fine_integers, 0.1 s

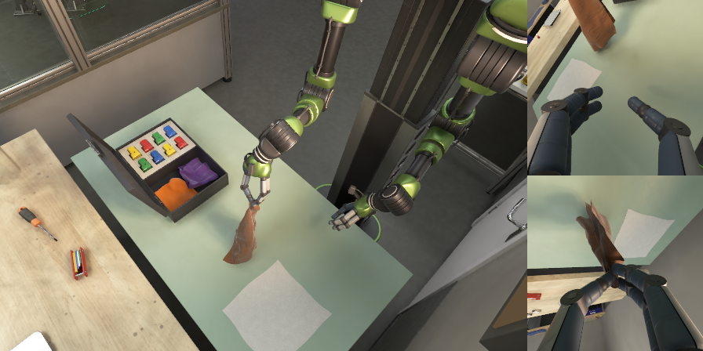R 566 -55 1127, 43 38 -82, -38 90 21, 0, tips 0 -6 146, 12 4 147, -12 5 148. L 355 135 995, 67 -37 -65, -74 -45 -51, 35, tips 0 27 146, 12 -25 147, -12 -26 147. Base. Camera 928 346 2084, -39 -39 -83, -74 67 3
56600,-5504,112730,-4317,25494,4247,0,0,-576,14605,1152,399,14703,-1151,501,14778,35454,13472,99491,-22599,16014,-12753,3520,0,2672,14552,1151,-2545,14702,-1152,-2569,14696,0,0,0

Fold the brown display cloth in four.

54237,-4772,116258,-5120,25179,4002,0,0,300,14196,1152,-321,14385,-1151,-330,14423,36280,12040,100088,-24153,15178,-14373,3478,0,2599,14545,1151,-2556,14696,-1152,-2580,14690,-6,2,1
